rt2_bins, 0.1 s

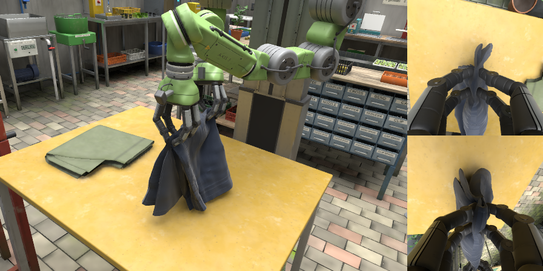R 360 -27 239, 26 25 -93, -21 96 20, 3, tips 19 1 145, 18 20 145, -18 9 148, -18 -8 147. L 548 5 251, 3 0 -100, 15 -99 1, 3, tips 18 11 145, 18 -8 146, -18 -12 144, -18 8 145. Base. Camera 1070 405 593, -76 -47 -45, -56 83 7

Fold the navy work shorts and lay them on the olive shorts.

0 122 127 130 129 127 129 255 128 128 128 128 128 128 128 128 128 128 128 128 122 128 129 128 128 129 255 128 128 128 128 128 128 128 128 128 128 128 128 128 128 128
